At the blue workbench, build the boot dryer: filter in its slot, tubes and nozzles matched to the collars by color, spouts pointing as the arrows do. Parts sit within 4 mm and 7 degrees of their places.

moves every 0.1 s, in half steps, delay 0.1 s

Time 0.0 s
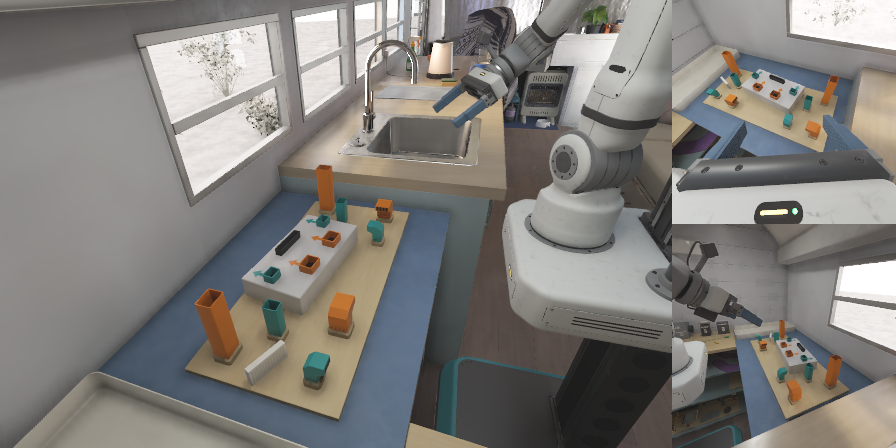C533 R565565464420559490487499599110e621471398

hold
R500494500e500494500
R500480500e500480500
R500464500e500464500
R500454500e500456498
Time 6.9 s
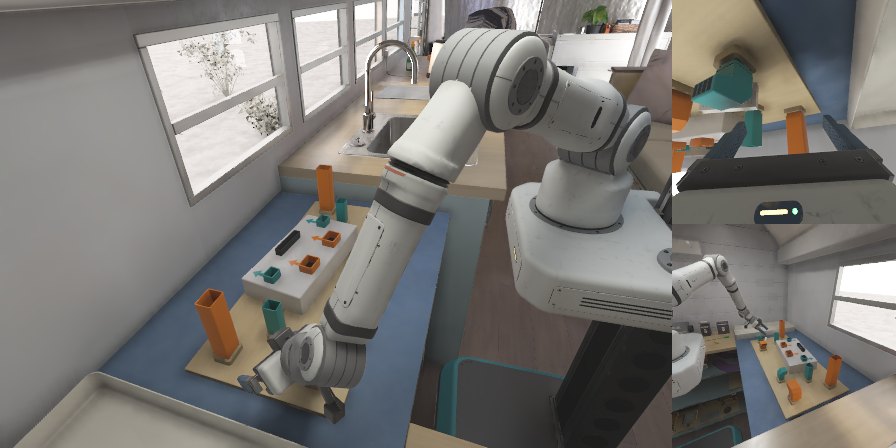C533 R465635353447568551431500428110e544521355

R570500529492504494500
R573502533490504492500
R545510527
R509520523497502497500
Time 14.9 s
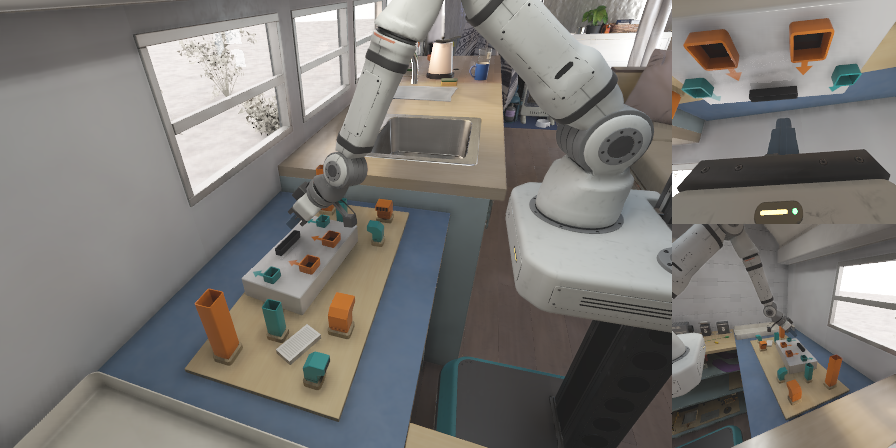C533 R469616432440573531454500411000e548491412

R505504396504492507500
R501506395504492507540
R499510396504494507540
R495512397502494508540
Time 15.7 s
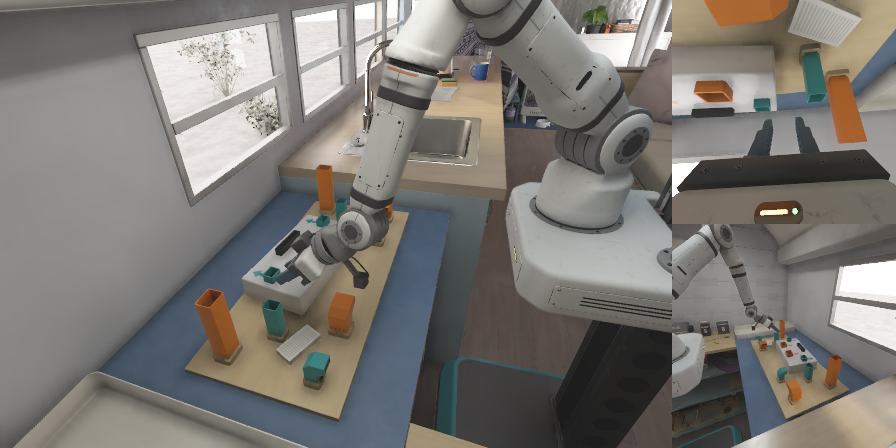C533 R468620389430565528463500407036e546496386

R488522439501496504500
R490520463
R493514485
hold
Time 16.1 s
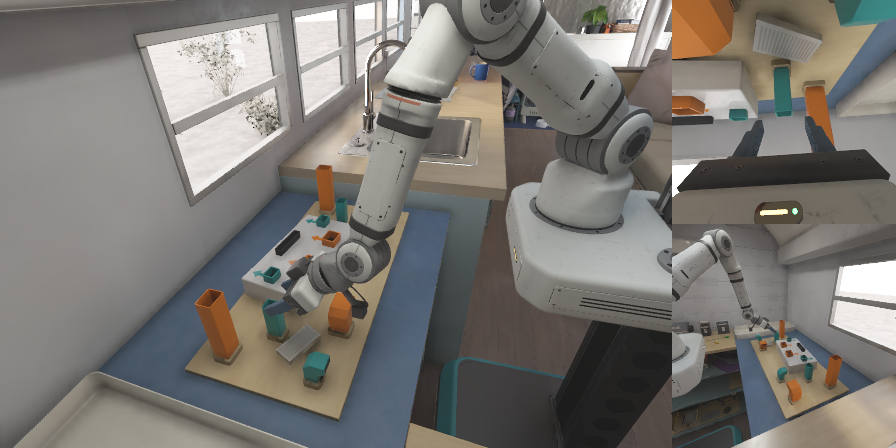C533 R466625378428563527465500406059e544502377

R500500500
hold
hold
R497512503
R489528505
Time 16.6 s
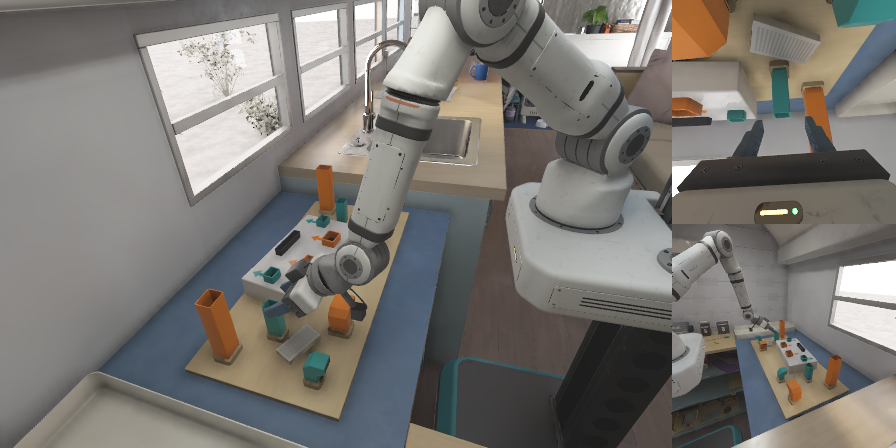C533 R466625378427563527465500406059e544503376

R481544508
R477552509
R479550509
R481546508500500500484
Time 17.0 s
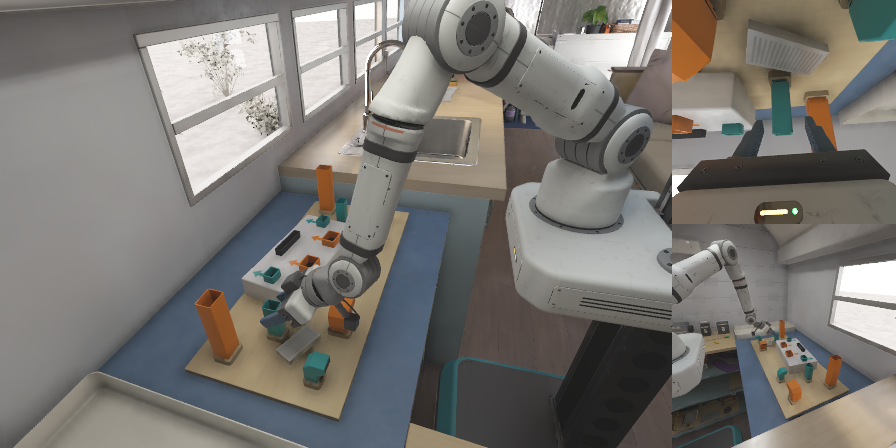C533 R462634380428563527465500406059e539510376

R485534505
R491526504
R496514501
hold
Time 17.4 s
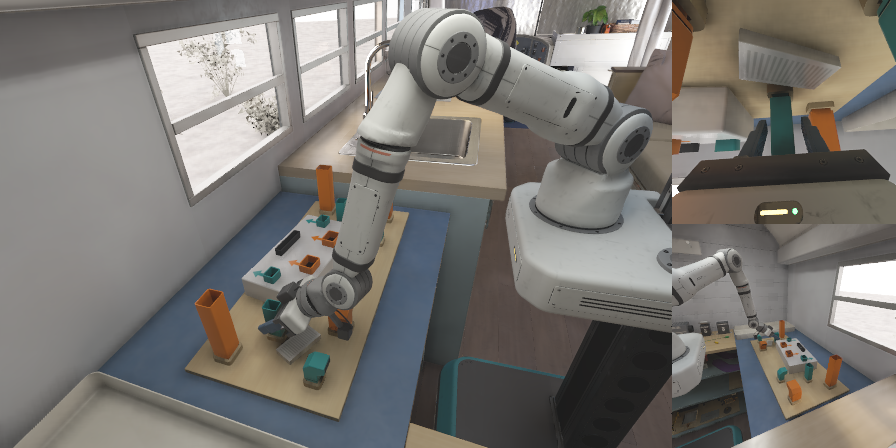C533 R459641381428563527465500406044e535517376

hold
R500498500500500500480
hold
hold
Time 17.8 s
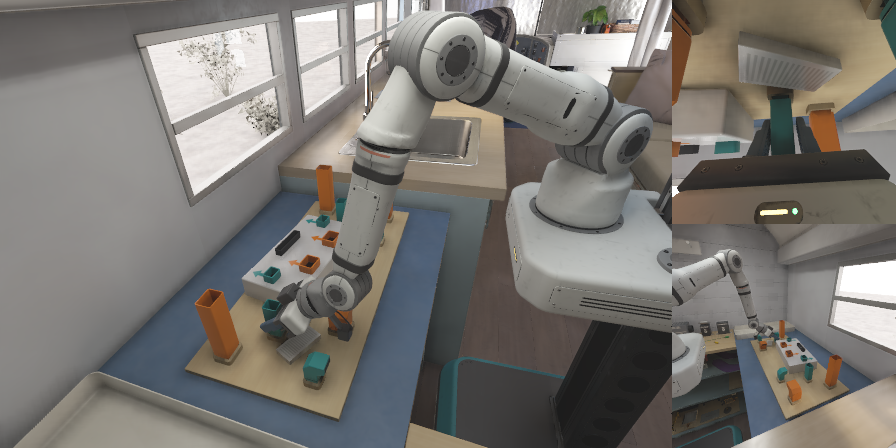C533 R459641381428563527465500406029e535518376

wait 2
R500500500498500500494
hold
R500500500500500500500
hold
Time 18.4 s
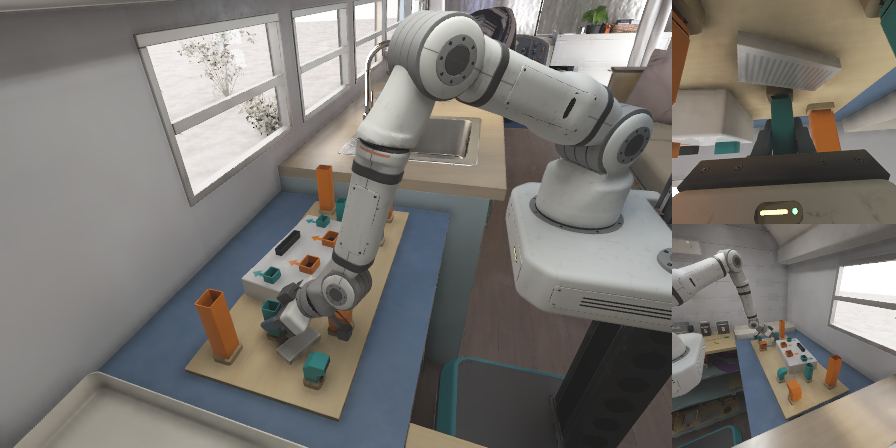C533 R459641381428563527465499406027e534518377

hold
R500484500
R500468500500498500500
R500454500500490500500
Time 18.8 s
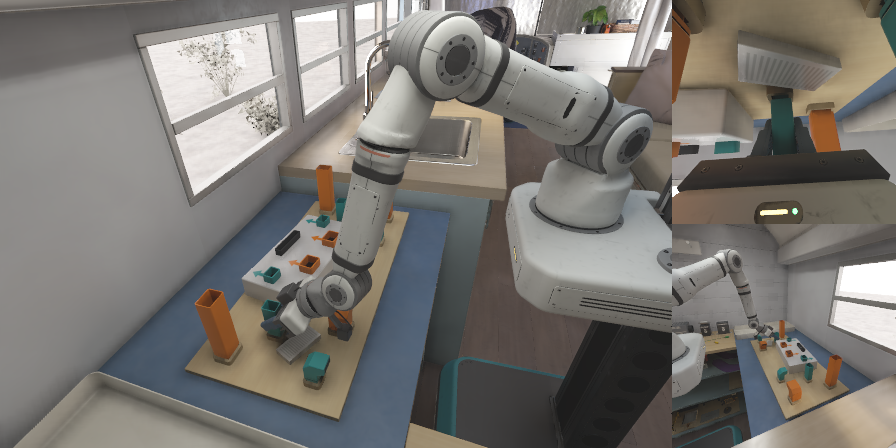C533 R459641381428563527465500406027e535517377

R498452502500480500500
R497454503500472500500
R497460503500466500500
R497466505500462500500
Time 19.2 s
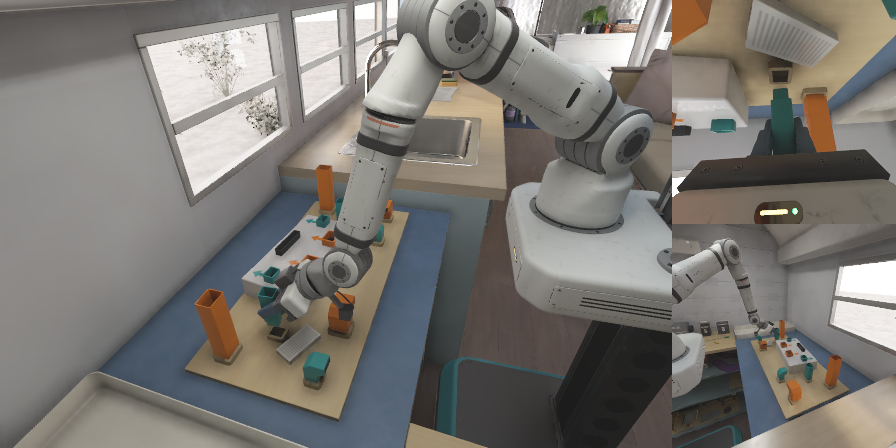C533 R459631381425563518477500403027e538508381

R498468509498460500500
R496468511498462500500
R496470511500462500500
R497472513500462500500
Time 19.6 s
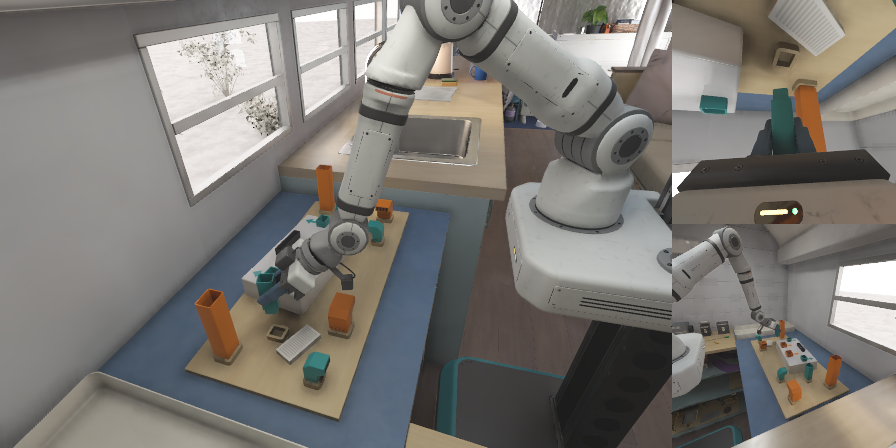C533 R458624383423563497504500400027e540502391

R498474517500460500500
R498476519500460500500
R498476519500460500500
R498478519500462500500
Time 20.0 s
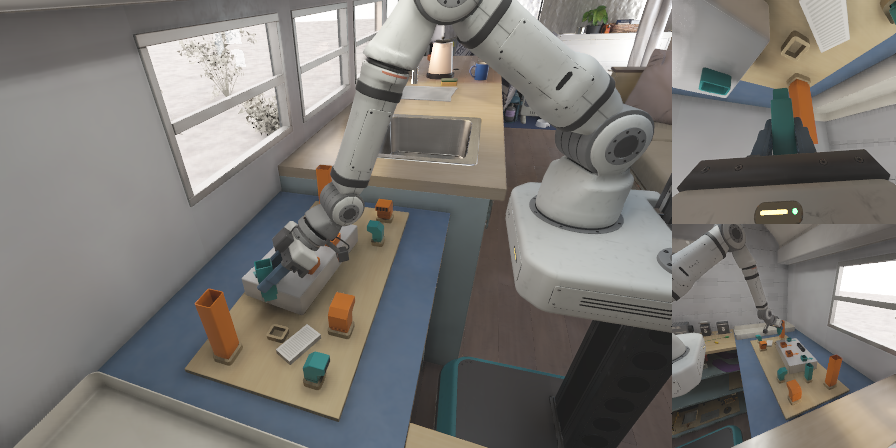C533 R457619386426563476530500405027e541498402

R499480523500462500500
R499482525500460500500
R501484524500460500500
R502488526500460500500
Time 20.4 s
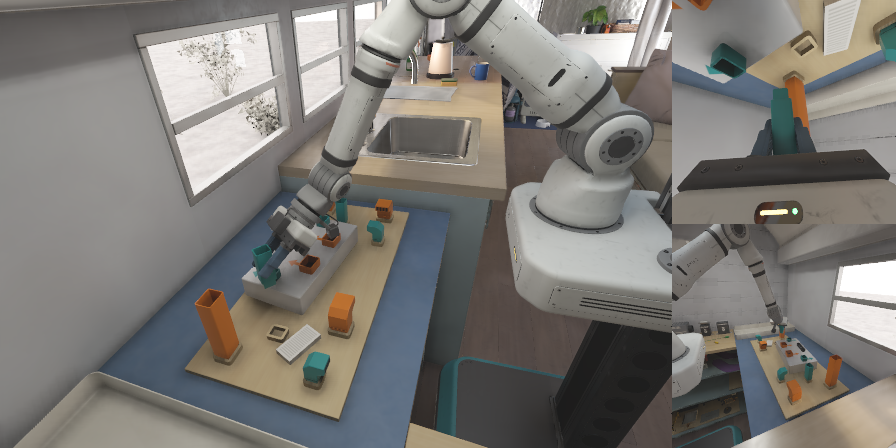C533 R457615391435563458555500416027e542497412

R502490526500462500500
R500490529500462500500
R500492529500462500500
R501498531500464500500
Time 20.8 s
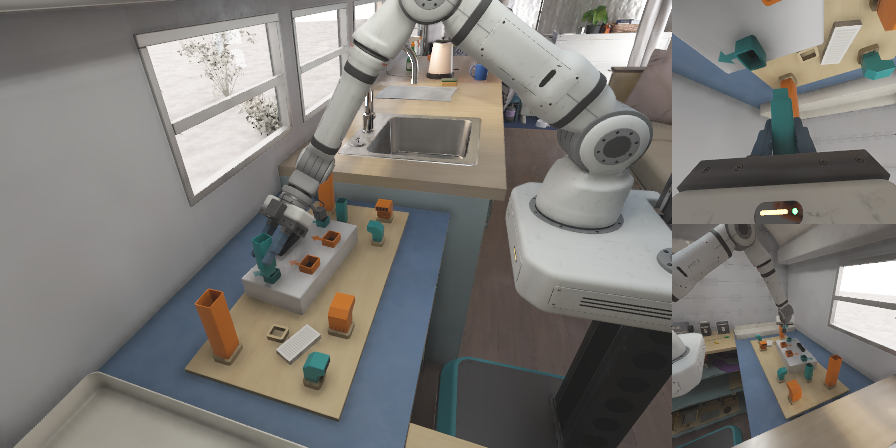C533 R457612397449563442575501434027e541500421

R500502529500470500500
R501508524500478500500
R500512518500488500500
R501512512
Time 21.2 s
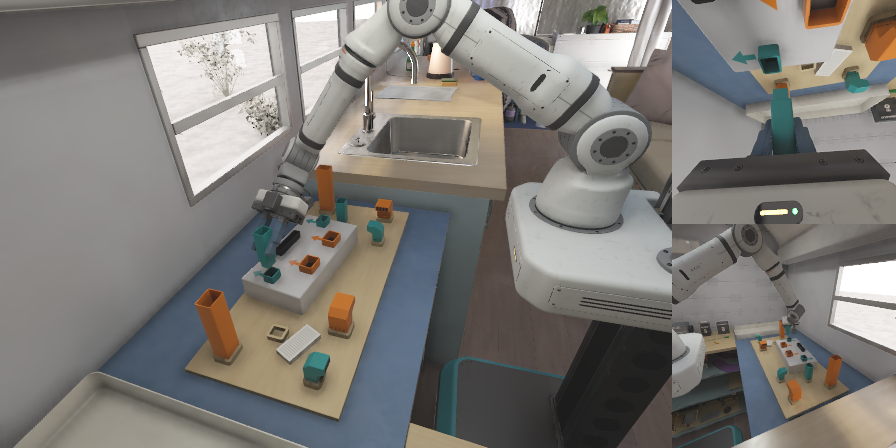C533 R457612403462563432588500452027e538505427

R501504504500498500500
hold
hold
R495514507500502500500
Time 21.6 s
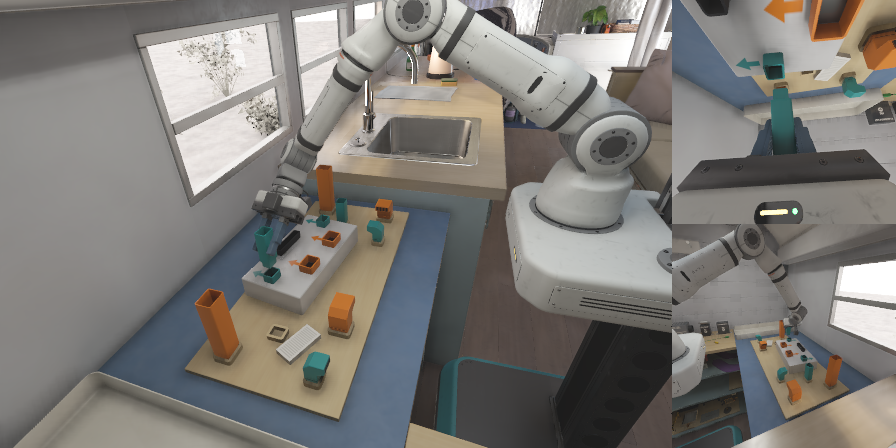C533 R457614404464563431589500454027e538507429

R493526514500502498500
R494532512500502498500
R497526505
R500520500
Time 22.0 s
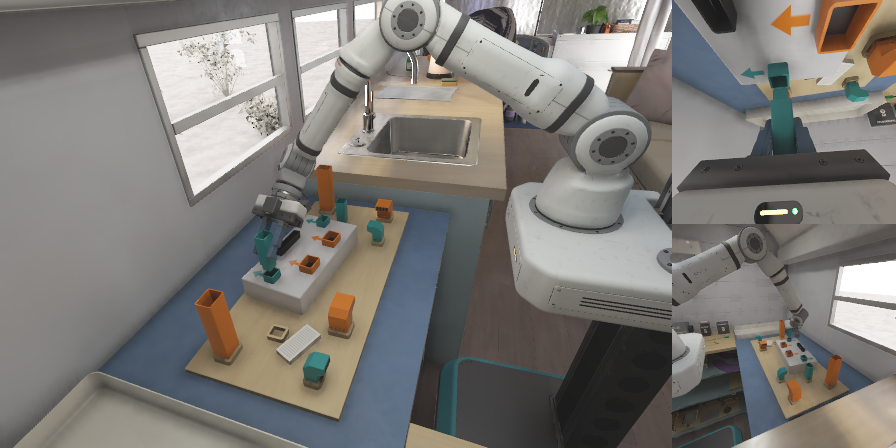C533 R456618406464563431588499453027e536511430

R500514500
R500512502
R500510500
R500510500
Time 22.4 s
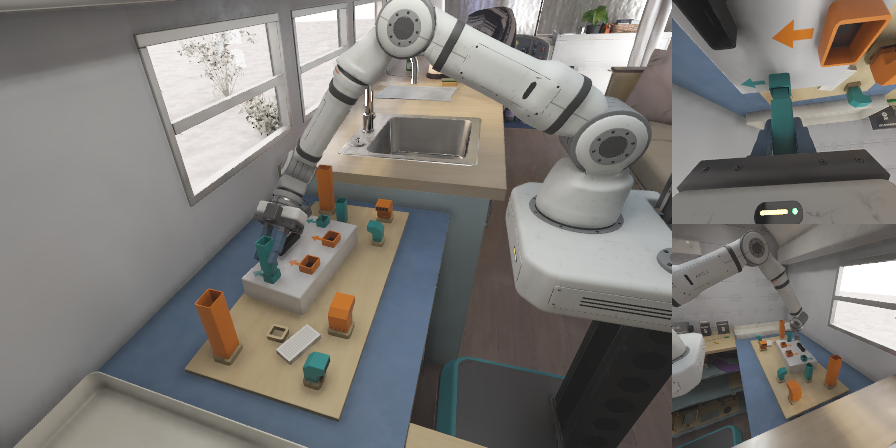C533 R456622406464564432588500453027e535513430

R500510498
R500510498
hold
hold
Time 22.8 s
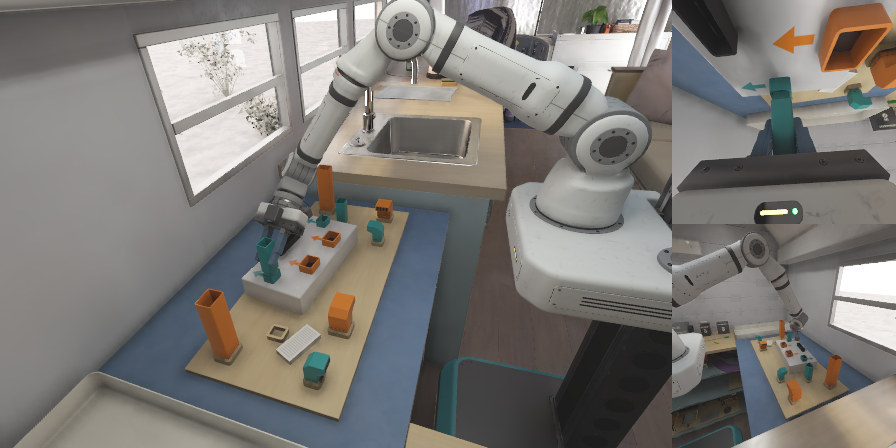C533 R456623406464564432588500453027e534514431

hold
R500510498
R500518498
R499522496
R499522496
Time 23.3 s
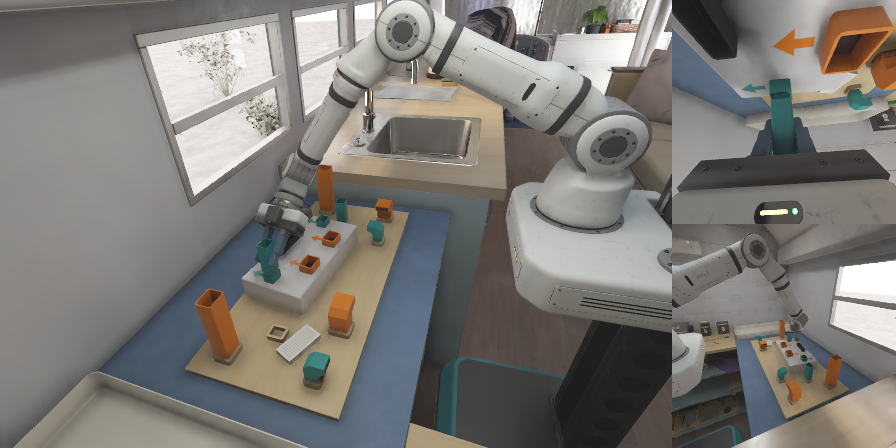C533 R456624406464563432588500453027e534515431

R499520496
R499518496
R499518496
hold
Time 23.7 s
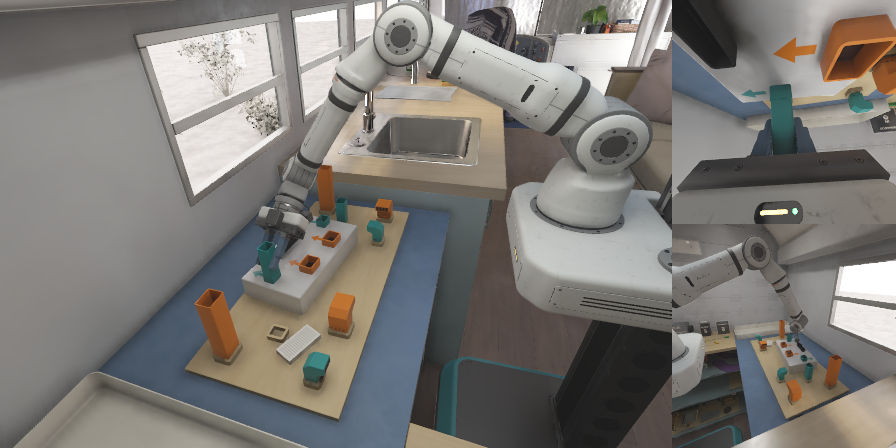C533 R456626406464563432588500453027e533516431

hold
R499510496
R500504498500500500524
hold
R500502498
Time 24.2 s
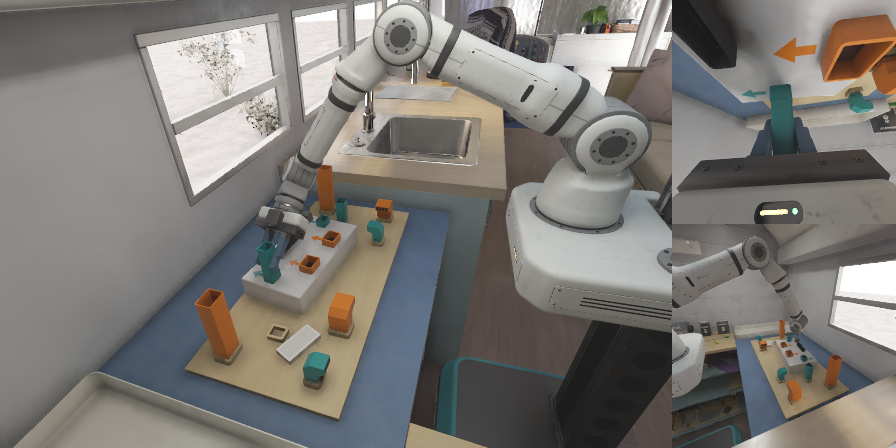C533 R456626406464563432588499453032e533516431

hold
hold
R502500500
hold
hold
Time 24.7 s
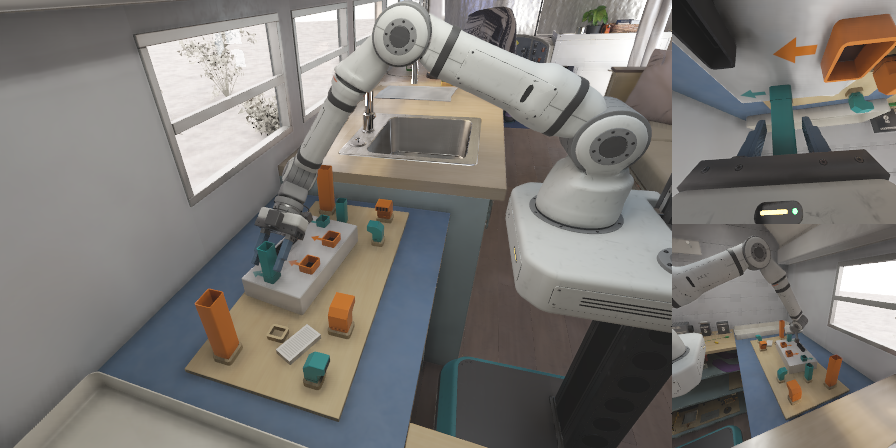C533 R456626406464563432588499453051e533516431

hold
R505496511500502500500
R511492522500506498500
R518488533502514498500
R520486534503524495500
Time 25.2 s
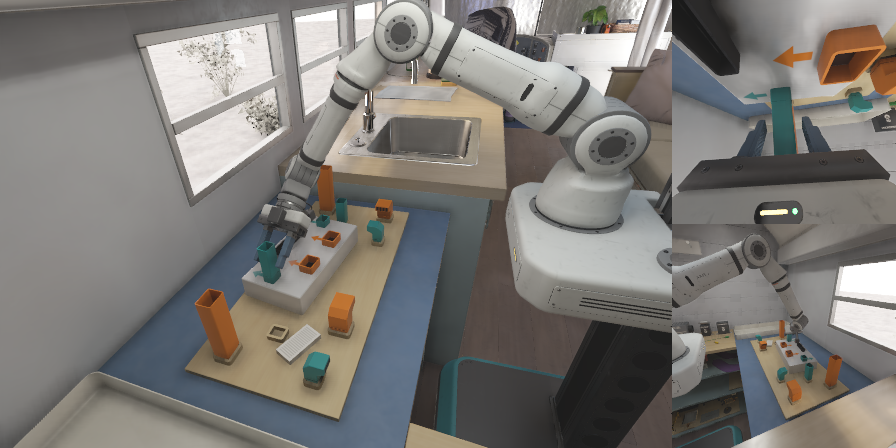C533 R457625409462564433587499450051e534515432

R520488532505532495500
R521490528505536495500
R524492523506538492500
R524492517508538490500
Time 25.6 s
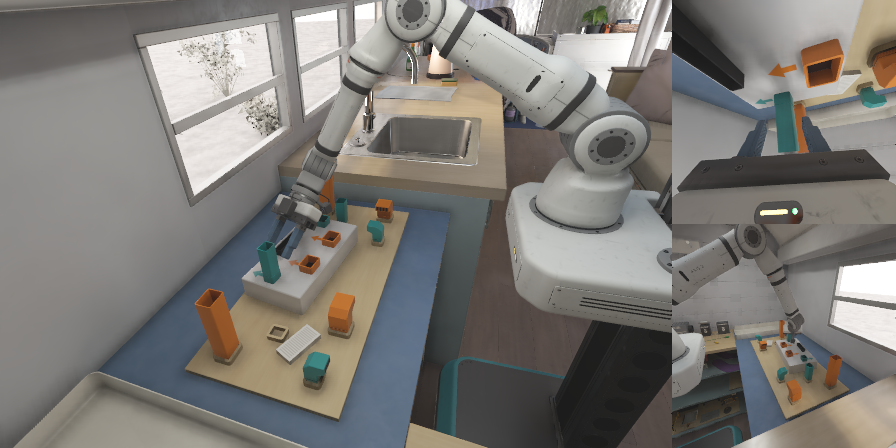C533 R461623416451567445573498432051e539507433

R527492510510536490500
R528494506512534489500
R531496499513534487500
R533498493513534485500
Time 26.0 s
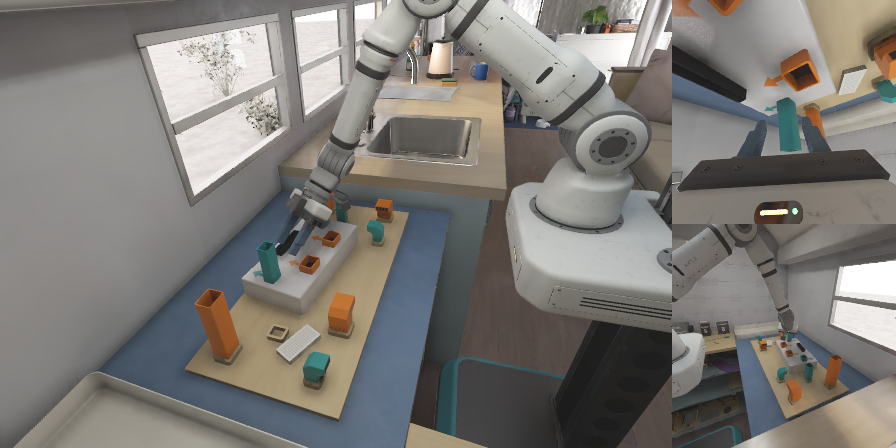C533 R467622418444574463553498415051e544498428

R534500486514534482500
R531502483514532482500
R527502475514532480500
R526504472514532480500
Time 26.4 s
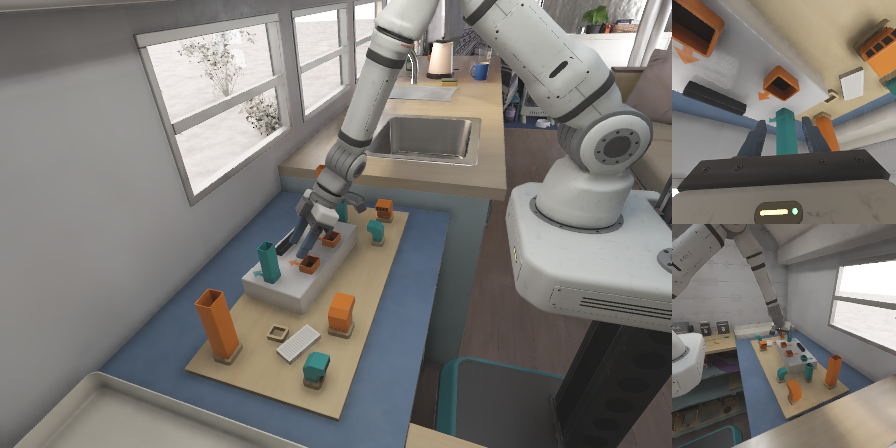C533 R474622415447584484531502405051e548491419

R523506466512530479500
R520508463507530478540
R511506465508530480540
R507508468509528484540
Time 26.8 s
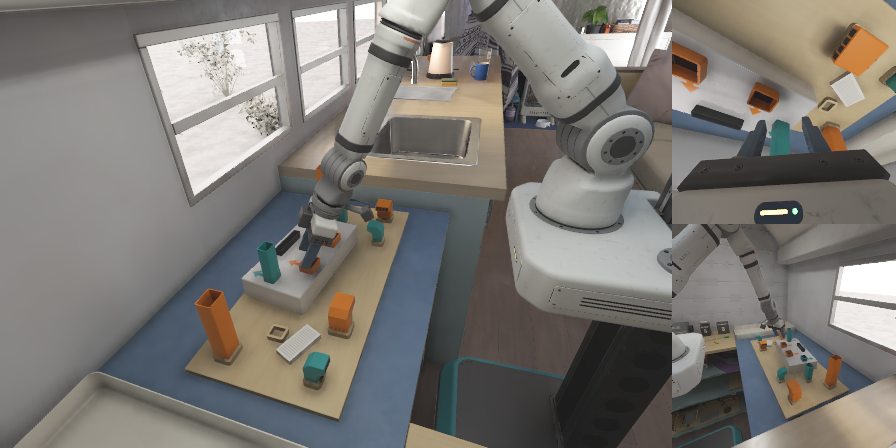C533 R478623408459591501510505401051e549489408

R503508469509528486540
R498510466507532484540
R496512464504534481540
R494512464500534480500
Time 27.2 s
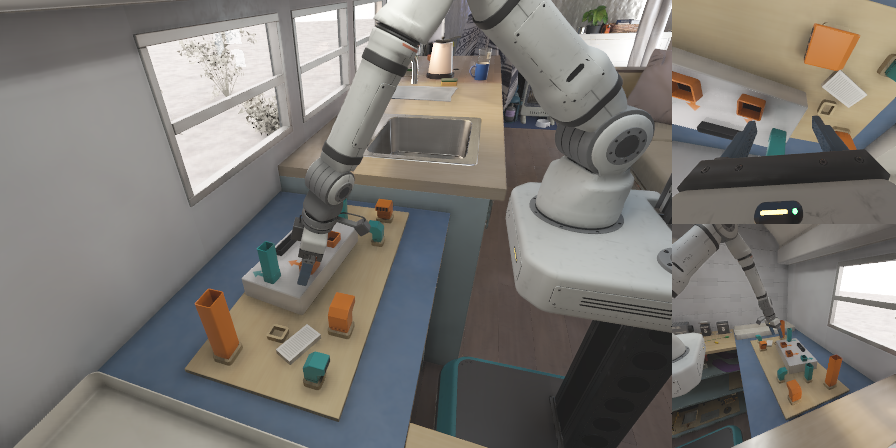C533 R478625401472595513489511401084e548491400

R492512465496532480500
R491512467494532481500
R491514467491532479500
R489512468487532480500
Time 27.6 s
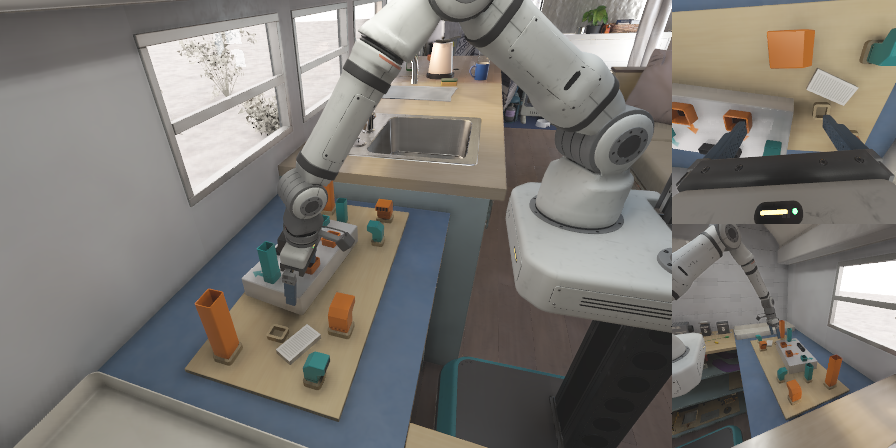C533 R477627394489598515468511406110e543497394

R489512470485530481500
R488512474483528481500
R488514474481528480500
R488514472479526480500
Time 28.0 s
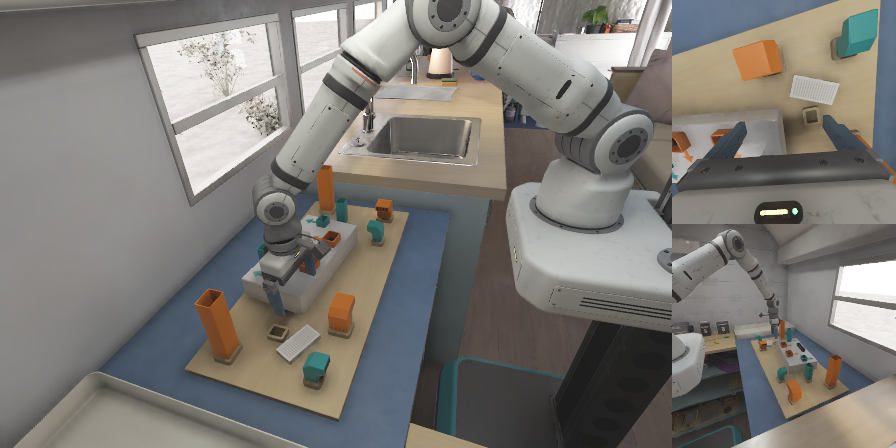C533 R475630387506600505450507414110e537505394

R490514472477526481500
R490514474475524481500
R488516474475520481500
R488520474478518482500
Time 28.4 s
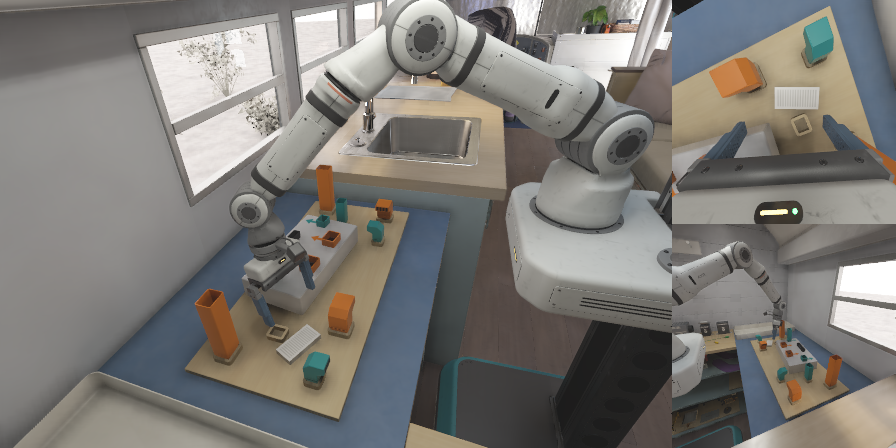C533 R472633381519597487436502423110e532513397

R490524476482514486500
R496526480488508490500
R499520488493502495500
R501510496498500498500
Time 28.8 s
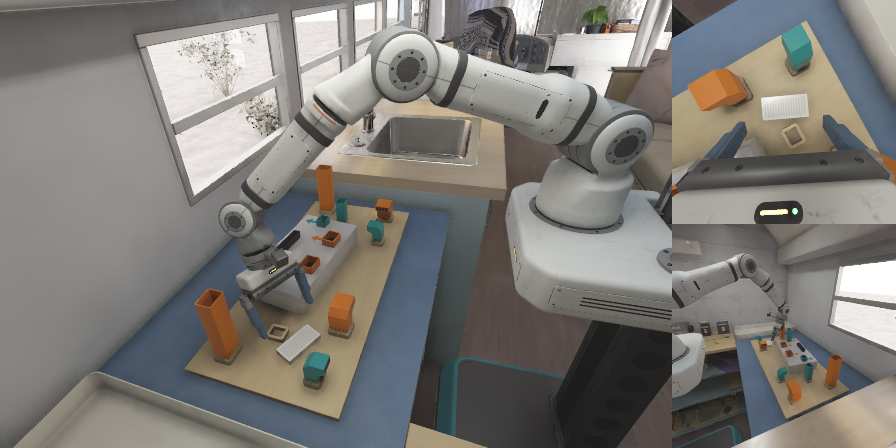C533 R471638377526593474430500429110e527523398

R500502500
hold
hold
R503512497
R507524494
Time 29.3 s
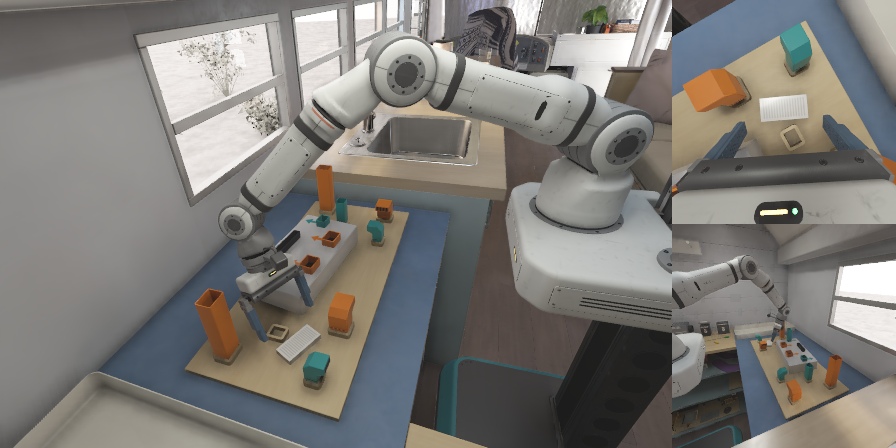C533 R470638377527593474430500428110e527525398

R508534492
R508536490
R508534492
R508530492500500500493
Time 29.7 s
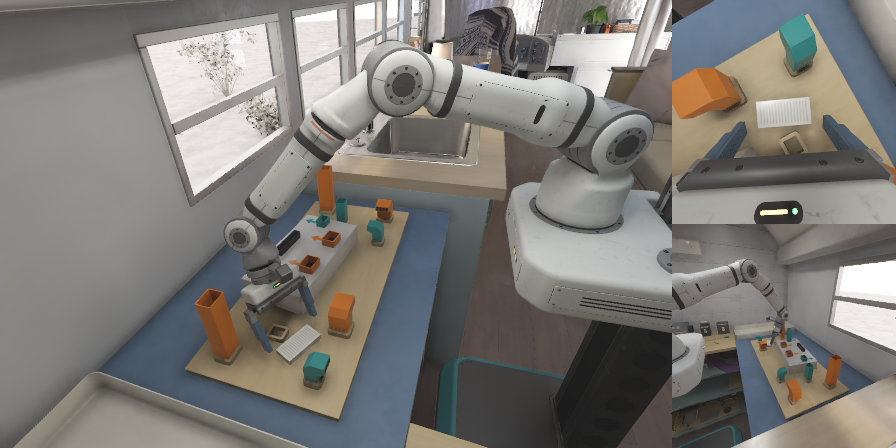C533 R472646375527593474430500428110e525528397

R505522495
R505516497
hold
hold
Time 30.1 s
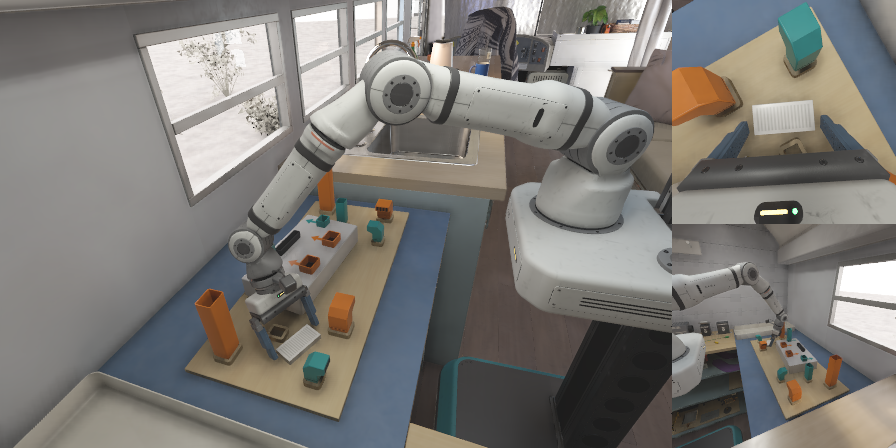C533 R473650374527593474430500428103e525531397

hold
R500500500500500500481
hold
hold
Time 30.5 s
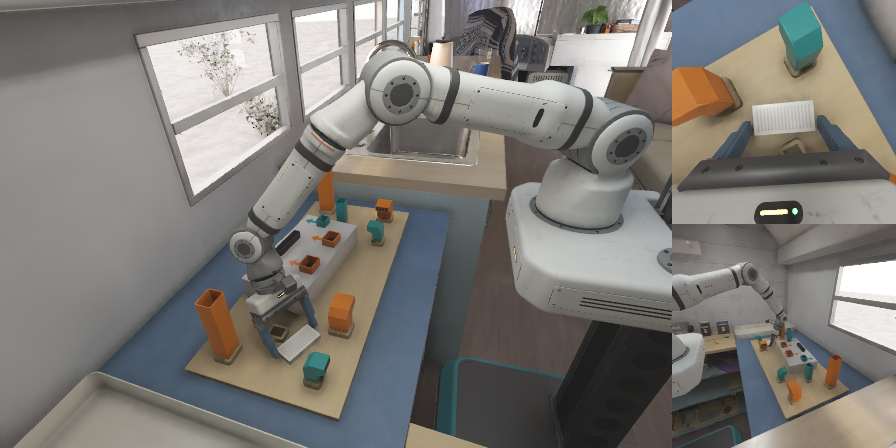C533 R473650374527593474430500428090e525531397

hold
hold
R500498500500500500496
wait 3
R500484500500500502505
R500466500
R498442502500498510500
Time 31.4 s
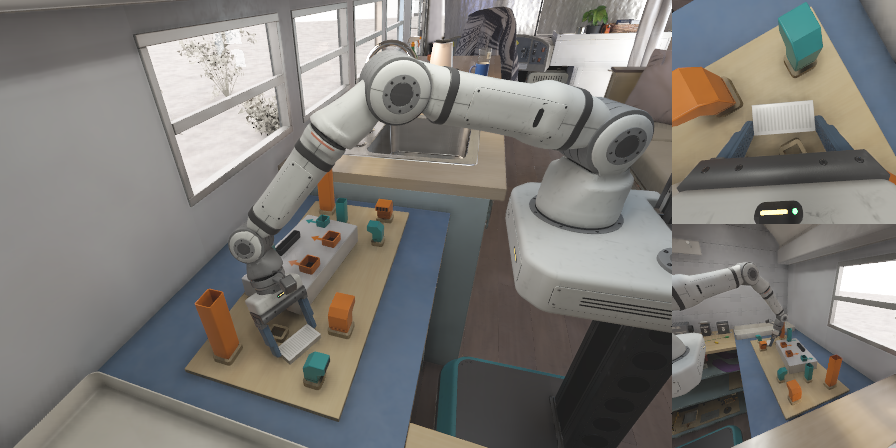C533 R473650374527593474430500428087e525530397

R497428505500498518500
R494422508502498528500
R492426512506498534500
R491432516506496538500
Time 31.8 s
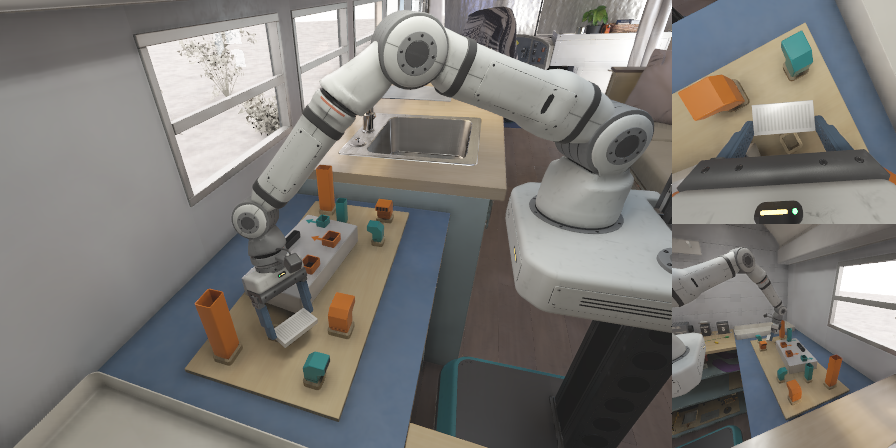C533 R472636375515595474431492428086e531516397

R493436522507496539500
R492438526509496539500
R491438531511498539500
R491440535510498537500
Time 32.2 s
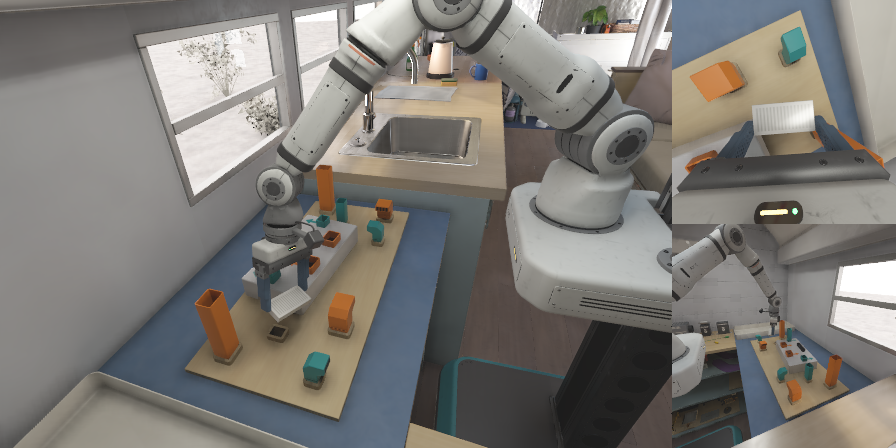C533 R470622379489597479438477425086e541498398

R493444541512498536500
R492446547514500536500
R491452549514502536500
R493462543513502530500
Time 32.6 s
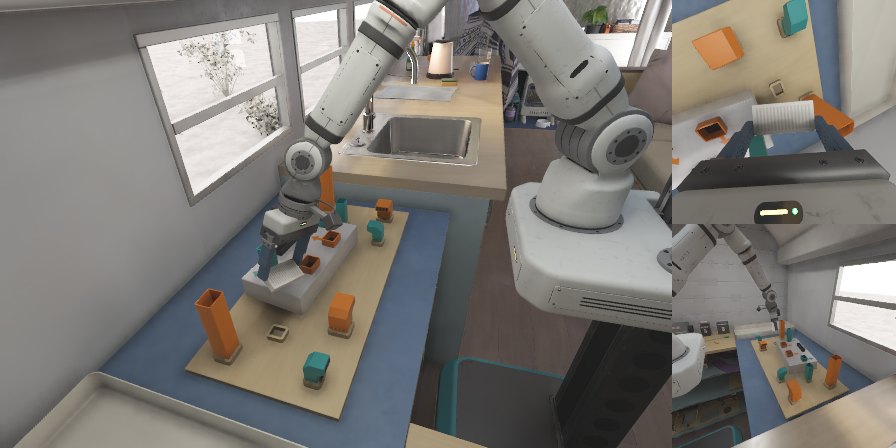C533 R469611387464592487446468422086e552487400

R496474538511502522500
R497480531510500518500
R496480536510500518500
R495476550515504523500
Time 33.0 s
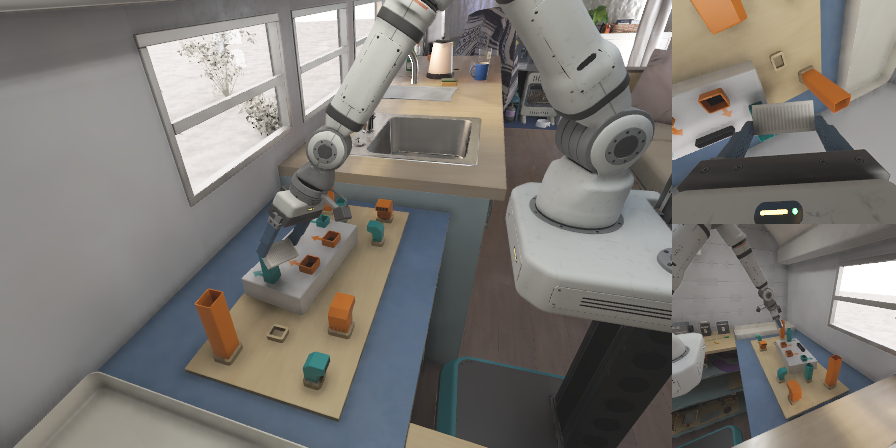C533 R467604395448585495451465420086e557482402

R496476566521506528500
R497478577525506529500
R495484579527506529500
R496494581528508526500
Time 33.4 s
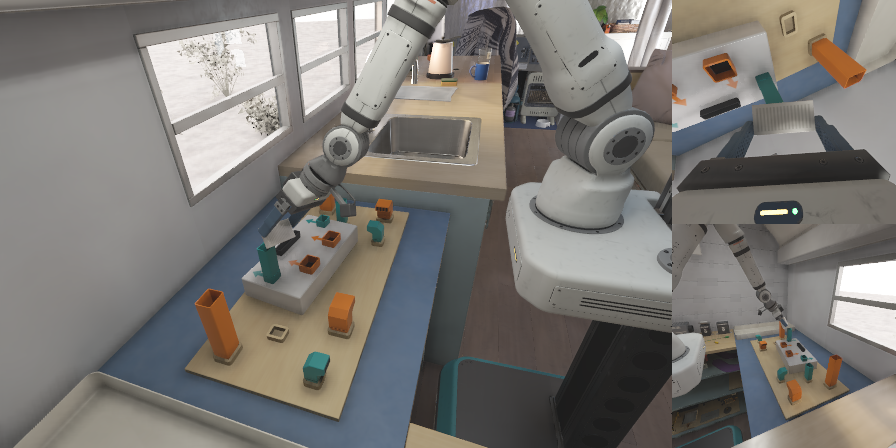C533 R466599408433574507455468417086e560480405

R496502581530508524500
R498510580532508524500
R497520579533508521500
R498534572535506519500
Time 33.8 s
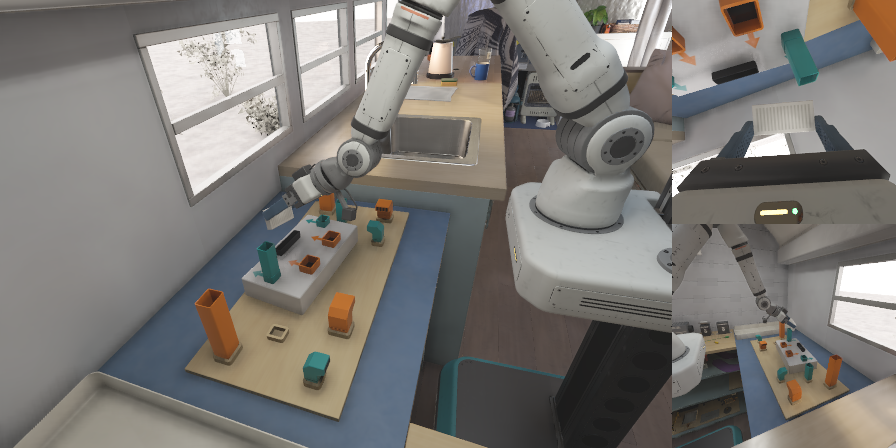C533 R465599424422558525456478413086e555483409

R498544564535506517500
R499556551531504511500
R500562537526504506500
R500554520515502503500
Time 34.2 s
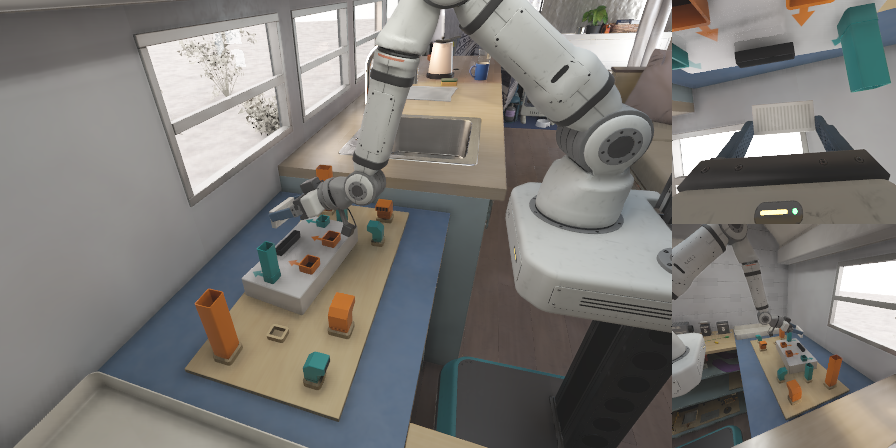C533 R465608438418541540454494411086e543496412

R500538508506502501500
R502520502502500498500
R502506500
hold
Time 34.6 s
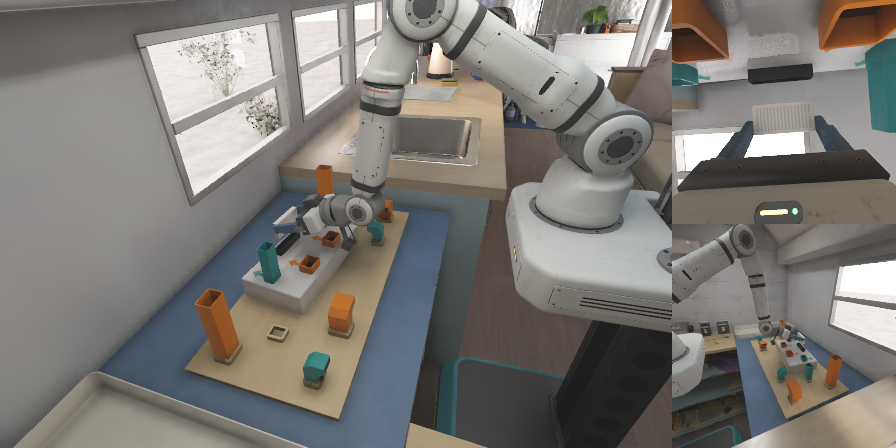C533 R465617441418537544453500412086e537505413

hold
R498516500498500500500
R496532501
R496536501
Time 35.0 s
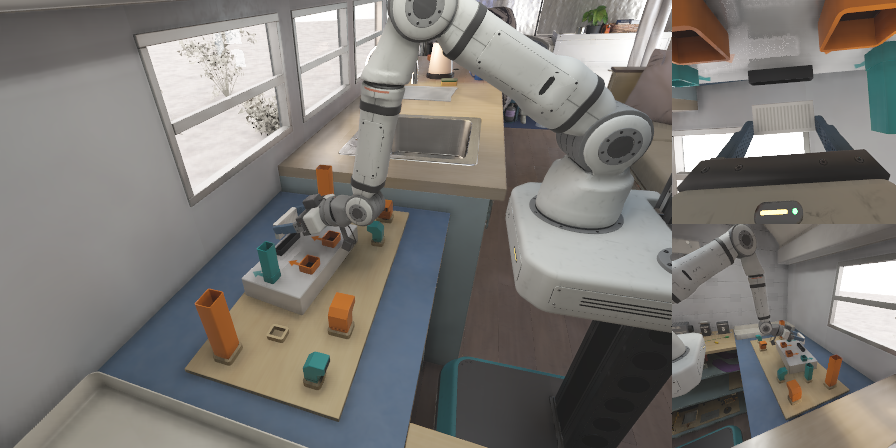C533 R465618441418538543453500412086e536505413

R498528500
R500520500
R500516500
R500512500
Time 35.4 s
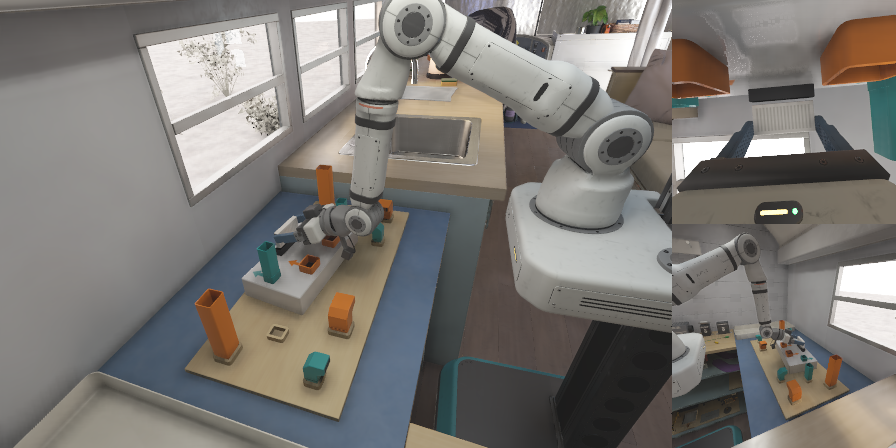C533 R465624441418538543453500412086e533511414

R500510500
R502510500
R502510500
R502508500
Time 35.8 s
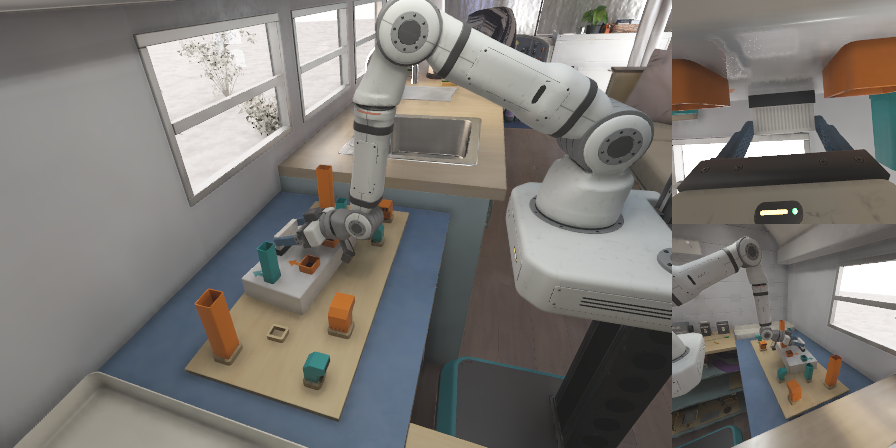C533 R464626441418537543453500412086e532513414

hold
hold
hold
R502510500
R502516498
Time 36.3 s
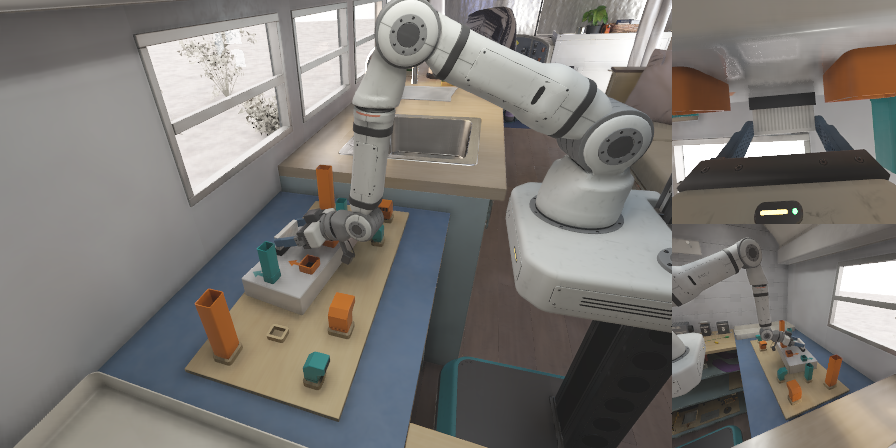C533 R464627441418537543453499412086e531514414

R502520500
R502520500
R502518500
R500516500
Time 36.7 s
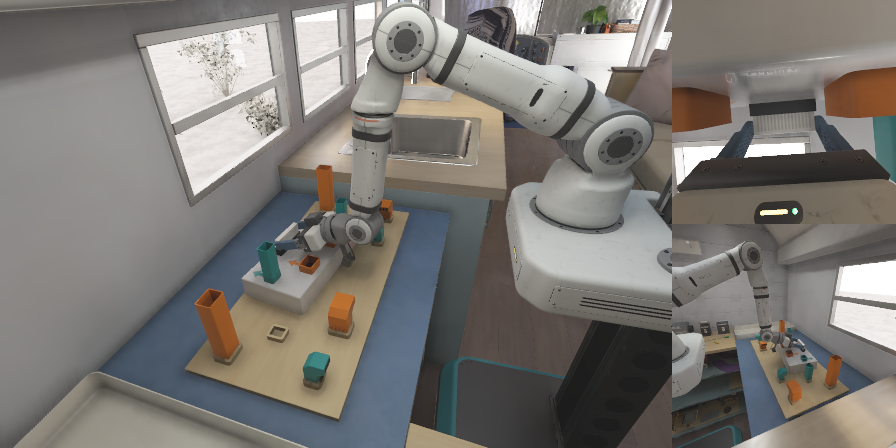C533 R464630441418537543453499412087e530516414

hold
hold
R500510500
R500504500497500497524
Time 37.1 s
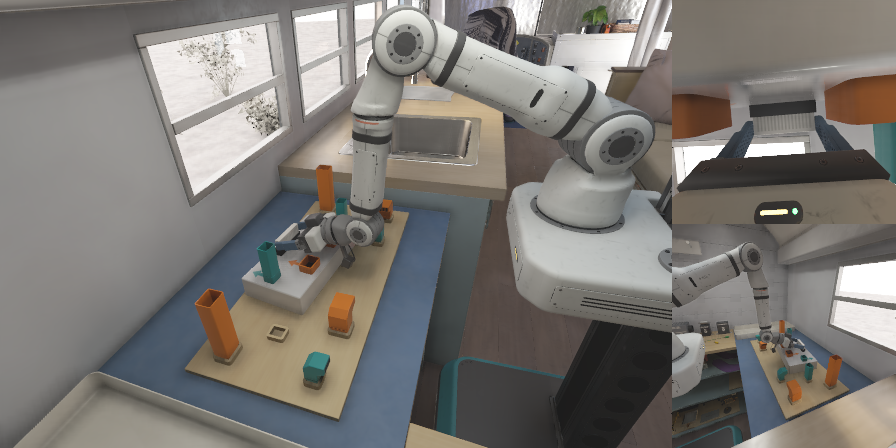C533 R464630441417536543453499412086e530517414

R502502500
hold
hold
hold
